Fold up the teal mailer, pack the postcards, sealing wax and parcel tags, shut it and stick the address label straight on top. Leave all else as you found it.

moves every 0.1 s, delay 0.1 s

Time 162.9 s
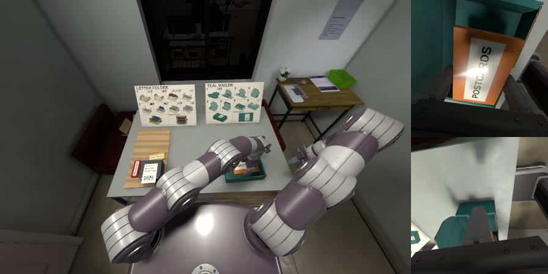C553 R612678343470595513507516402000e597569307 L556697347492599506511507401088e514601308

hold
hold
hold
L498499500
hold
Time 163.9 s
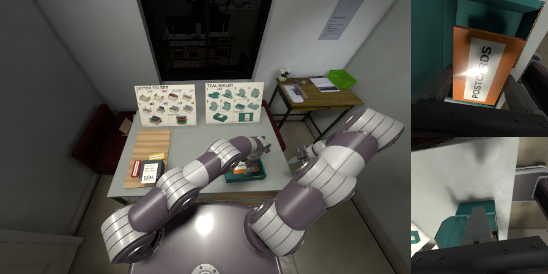C553 R612678343470595513507516402000e597570307 L555697347492599506511507401088e514601308

L490528503499500502500
L494532501
L498530500
L499522499
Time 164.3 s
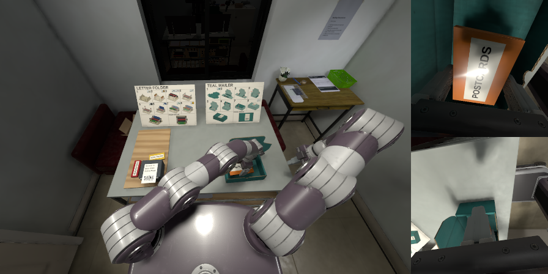C553 R613678343470595513507516402000e597570307 L551708349489599504511505401088e513611310

L499513499
L499506499
L498504498
L499501499
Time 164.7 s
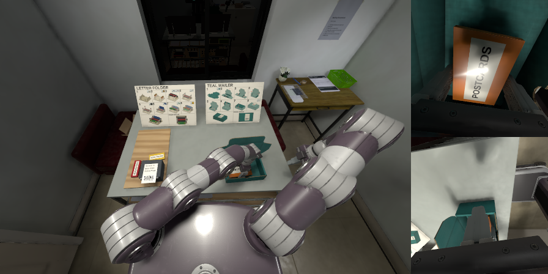C553 R613678343470595513507516402000e597569307 L551715349489599504511505401088e513618310

L499500499500500500510
hold
hold
hold
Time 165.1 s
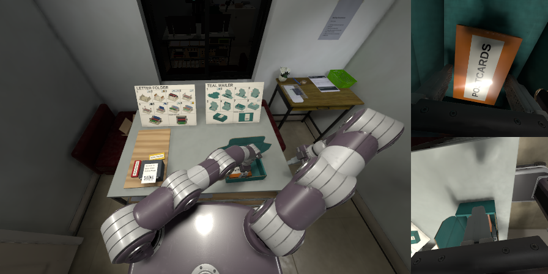C553 R613678343470595513507516402000e597570307 L551716349489599504511505401094e513619310

L499490499
L499479499
L499463499
L496454498501500499500
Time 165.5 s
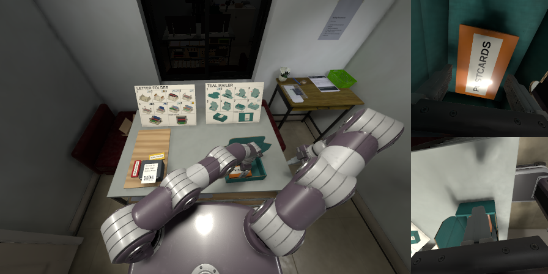C553 R613678343470595513507516402000e597570307 L551710349489599504511505401094e513615310

L486455496500504498500
L473464493499508498500
L460478491499512499500
L451490490498515499500
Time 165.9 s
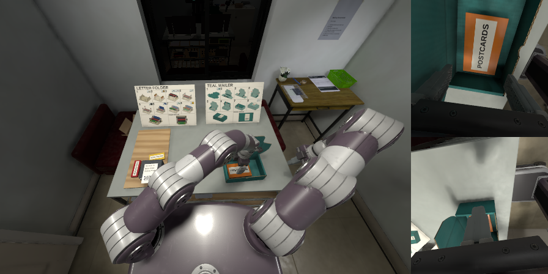C553 R612678343470594513507516402000e597570307 L544694347493600505504505400094e509593310

L446495489498517499500
L446496489498517498500
L446497489498517498500
L446497491498516499500
